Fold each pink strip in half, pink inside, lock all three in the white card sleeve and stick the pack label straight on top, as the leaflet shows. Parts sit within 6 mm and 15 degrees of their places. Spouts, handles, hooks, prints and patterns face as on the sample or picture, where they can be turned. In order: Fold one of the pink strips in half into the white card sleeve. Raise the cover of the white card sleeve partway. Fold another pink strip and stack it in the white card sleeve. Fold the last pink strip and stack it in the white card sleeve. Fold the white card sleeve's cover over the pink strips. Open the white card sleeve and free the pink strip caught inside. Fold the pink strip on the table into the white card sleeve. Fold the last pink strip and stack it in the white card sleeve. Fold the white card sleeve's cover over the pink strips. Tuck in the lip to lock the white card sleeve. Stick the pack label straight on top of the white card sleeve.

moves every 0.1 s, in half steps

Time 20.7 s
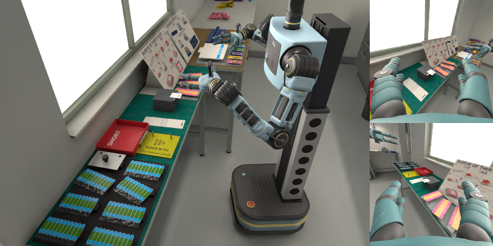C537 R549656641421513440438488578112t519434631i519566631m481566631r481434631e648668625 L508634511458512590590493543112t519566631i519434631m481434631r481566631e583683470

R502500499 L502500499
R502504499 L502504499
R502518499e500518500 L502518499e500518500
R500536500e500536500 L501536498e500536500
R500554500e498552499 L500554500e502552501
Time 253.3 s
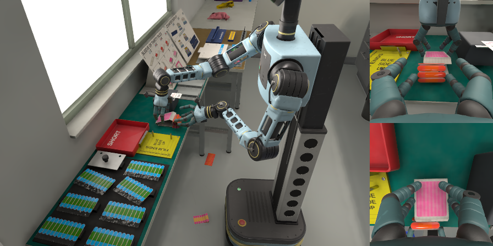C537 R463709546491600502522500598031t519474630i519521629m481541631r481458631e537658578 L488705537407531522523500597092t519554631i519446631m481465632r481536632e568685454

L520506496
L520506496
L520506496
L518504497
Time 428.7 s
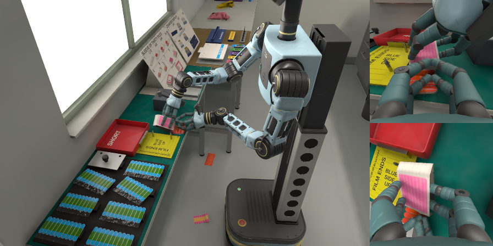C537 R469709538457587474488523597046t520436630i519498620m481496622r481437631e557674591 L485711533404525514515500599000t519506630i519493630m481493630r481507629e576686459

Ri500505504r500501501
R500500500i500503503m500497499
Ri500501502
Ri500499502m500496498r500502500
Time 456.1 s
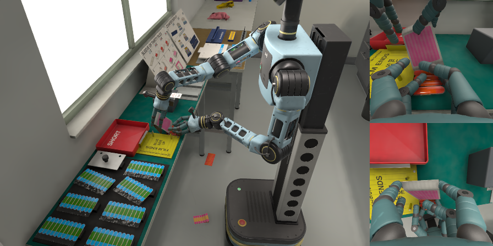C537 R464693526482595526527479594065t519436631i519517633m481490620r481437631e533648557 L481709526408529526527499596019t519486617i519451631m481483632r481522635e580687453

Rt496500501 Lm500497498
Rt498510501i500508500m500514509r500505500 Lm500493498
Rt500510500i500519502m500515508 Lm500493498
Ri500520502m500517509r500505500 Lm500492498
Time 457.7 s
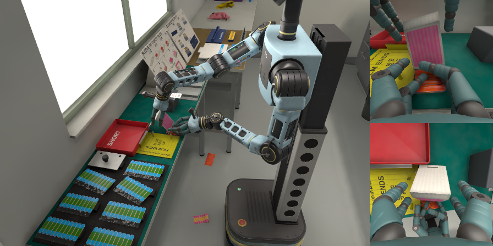C537 R464693525482595526526479594094t517447631i519557632m481548632r481449631e533648557 L481710525408530526527500596019t519486617i519451631m481484633r481524635e580687453

hold
hold
hold
hold
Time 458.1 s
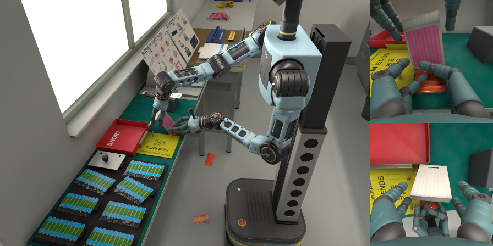C537 R464693525482595526526479594094t517447631i519557631m481550631r481449631e533648557 L481710525408530526527500596019t519486617i519451631m481484633r481524635e580687453

R500502500504508501500
R502504501508514500500
R502506501510518501500
R502504501510518501500
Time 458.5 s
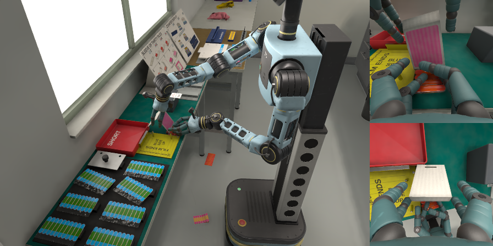C537 R464694525484594531533476591094t517447631i519557631m481550631r481449631e533646555 L481710525408530526527500596019t519486617i519451631m481484633r481524635e580687453

R502502501508512502500
hold
R500500500502502501500
hold
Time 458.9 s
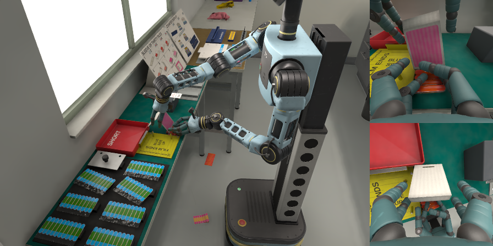C537 R464694525485593534537473589094t517447631i519557631m481550631r481449631e533645553 L481710525408530526527500596019t519486617i519451631m481484633r481524635e580687453

hold
hold
Rm500488500r500511500
hold
Rm500489500r500511500
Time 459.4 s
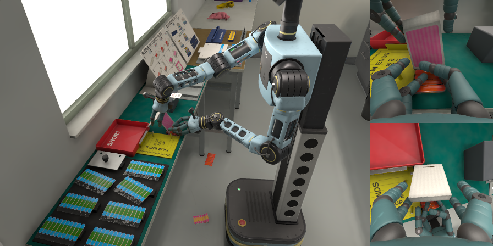C537 R464694525485593534537473589094t517447631i519557631m481543631r481456631e533645552 L481710525408530526527500596019t519486617i519451631m481484633r481524635e580687453

Rm500494500r500509500
Rm500492499r500512499
Rm500488499r500513499
Rm500485499
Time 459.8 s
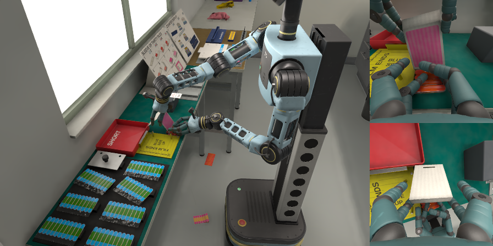C537 R464694525485593534537473589094t517447631i519557631m481541631r481458631e533645552 L481710525408530526527500596019t519486617i519451631m481485633r481524635e580687453

hold
hold
Rm500485499
hold
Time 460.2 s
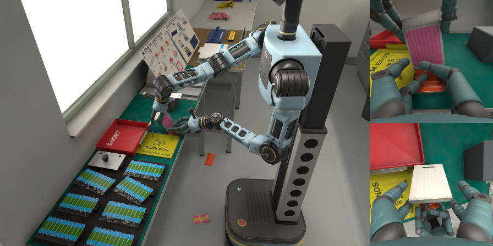C537 R464694525485593534537473589094t517447631i519557631m481540631r481459631e533645552 L481710525408530526527500596019t519486617i519451631m481484633r481524635e580687453

L499508498501498498500
L499504498501496498500
L496498499501494498500
L496496499501492498500
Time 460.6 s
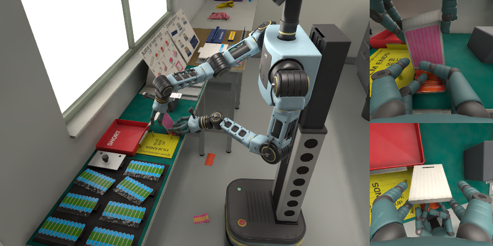C537 R464694525485593534537473589094t517447631i519557631m481540631r481459631e533645552 L481710525408530524526500597019t519486617i519451631m481485633r481524635e580687453

L492494498501492498500m500492498
L492494498500494500500m500492498r500490498
hold
Rm500497500 L498498499m500497498
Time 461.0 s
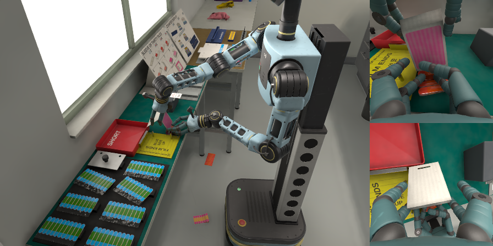C537 R464694525485593535537473589094t517447631i519557631m481539631r481462631e533645552 L479710525407531521522500598019t519486617i519451631m481479632r481512632e580687455

Rr500507500 Lm500501499r500499500
Lm500502500
Rm500494500r500504500
Rr500502500
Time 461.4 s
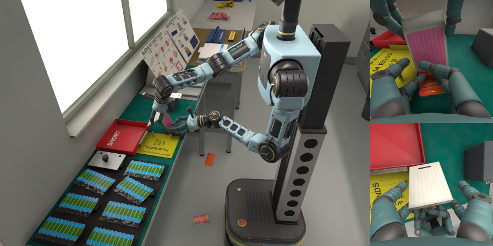C537 R464694525485593534537473589094t517447631i519557631m481542631r481465631e533645552 L479709525407531521522500598019t519486617i519451631m481480631r481511632e580687455

Rm500494500
Li500493500m500502500r500507499
Li500498502
Li500498502r500507499
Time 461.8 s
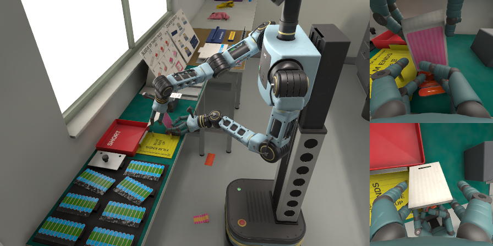C537 R464694525485593534537473589094t517447631i519557631m481542631r481464631e533645553 L479709525407531521522500598023t519486617i519448631m481481631r481515632e580687455

Li500498501
Li500495501
Li500494500
Li500494500
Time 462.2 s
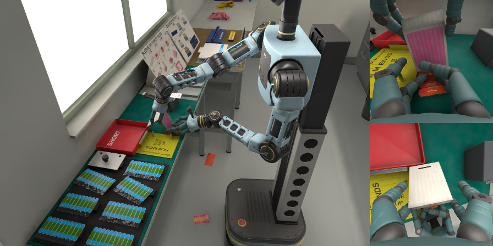C537 R464694525485593534537473589094t517447631i519557631m481542631r481464631e533645553 L479709525407531521522500598026t519486617i519444633m481482631r481518631e580687455

Li500493499
Li500493499
Li500493499
hold
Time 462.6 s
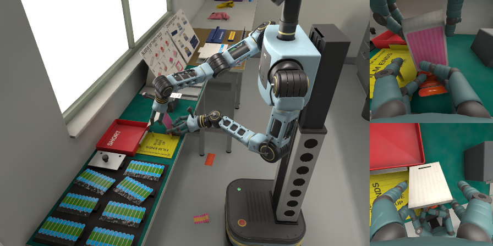C537 R464694525485593534537473589094t517447631i519557631m481542631r481464631e533645553 L479709525407531521522500598034t519486617i519436632m481482631r481518631e580687455

hold
hold
hold
hold
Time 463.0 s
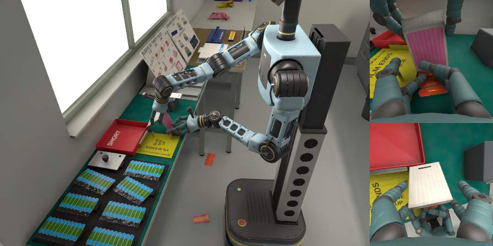C537 R464694525485593534537473589094t517447631i519557631m481542631r481464631e533645553 L479709525407531521522500598037t519486617i519434631m481482631r481518631e580687455

hold
hold
hold
hold
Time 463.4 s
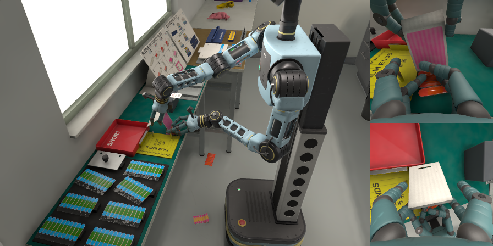C537 R464694525485593534537473589094t517447631i519557631m481542631r481464631e533645553 L479710525407531521522500598037t519486617i519434631m481482631r481518631e580687455

hold
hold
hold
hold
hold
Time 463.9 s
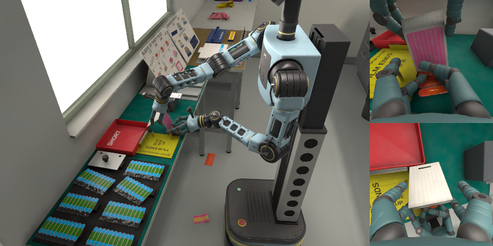C537 R464694525485593534537473589094t517447631i519557631m481542631r481464631e533645553 L479710525407531521522500598037t519486617i519434631m481482631r481518631e580687455

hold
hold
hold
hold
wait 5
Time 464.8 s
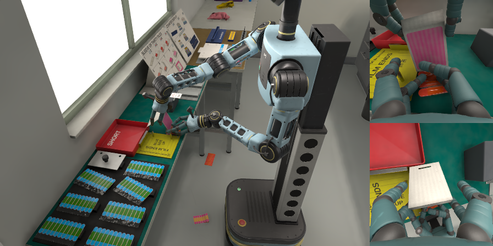C537 R464694525485593534537473589094t517447631i519557631m481542631r481464631e533645553 L479710525407531521522500598037t519486617i519434631m481482631r481518631e580687455

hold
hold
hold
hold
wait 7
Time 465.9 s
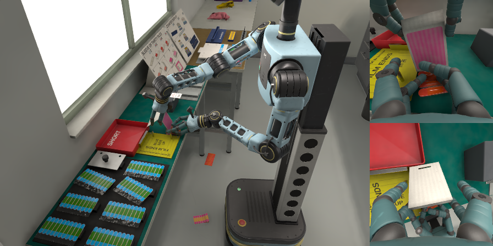C537 R464694525485593534537473589094t517447631i519557631m481542631r481464631e533645553 L479710525407531521522500598037t519486617i519434631m481482631r481518631e580687455

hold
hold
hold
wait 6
Rt501498500i500502500m500499500r500498500
